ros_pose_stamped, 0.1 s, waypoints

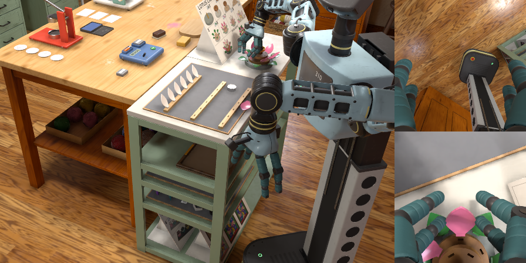R 64 -711 950, 40 23 -89, 50 -86 0, 37, tips 19 -26 131, 19 27 131, -19 27 131, -19 -27 131. L 430 348 1190, 0 0 -100, 24 -97 0, 112, tips 19 66 131, 19 -66 131, -19 -66 131, -19 66 131. Base. Camera 790 1123 1918, -21 -78 -59, -97 24 3
right_pose: {position: {x: 0.0642, y: -0.7112, z: 0.9499}, orientation: {x: -0.938, y: -0.253, z: -0.228, w: 0.059}}
right_gripper: {position: 0.0368}
right_thumb: {thumb_x: 0.0186, thumb_y: -0.0265, thumb_z: 0.1313}
right_index: {index_x: 0.0186, index_y: 0.0265, index_z: 0.1310}
right_middle: {middle_x: -0.0186, middle_y: 0.0275, middle_z: 0.1311}
right_ring: {ring_x: -0.0186, ring_y: -0.0266, ring_z: 0.1311}
left_pose: {position: {x: 0.4302, y: 0.3480, z: 1.1900}, orientation: {x: 0.992, y: 0.123, z: 0.000, w: 0.002}}
left_gripper: {position: 0.1117}
left_thumb: {thumb_x: 0.0186, thumb_y: 0.0661, thumb_z: 0.1310}
left_index: {index_x: 0.0186, index_y: -0.0661, index_z: 0.1310}
left_middle: {middle_x: -0.0186, middle_y: -0.0661, middle_z: 0.1310}
left_ring: {ring_x: -0.0186, ring_y: 0.0661, ring_z: 0.1310}
base: {forward: 0.0000, left: 0.0000, turn_left: 0.000}

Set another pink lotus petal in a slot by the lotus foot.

right_pose: {position: {x: 0.0533, y: -0.7180, z: 0.9458}, orientation: {x: -0.938, y: -0.254, z: -0.228, w: 0.056}}
right_gripper: {position: 0.0372}
right_thumb: {thumb_x: 0.0186, thumb_y: -0.0266, thumb_z: 0.1313}
right_index: {index_x: 0.0186, index_y: 0.0269, index_z: 0.1314}
right_middle: {middle_x: -0.0186, middle_y: 0.0215, middle_z: 0.1301}
right_ring: {ring_x: -0.0186, ring_y: -0.0211, ring_z: 0.1301}
left_pose: {position: {x: 0.4302, y: 0.3483, z: 1.1899}, orientation: {x: 0.993, y: 0.120, z: -0.001, w: 0.001}}
base: {forward: -0.0002, left: -0.0001, turn_left: 0.000}
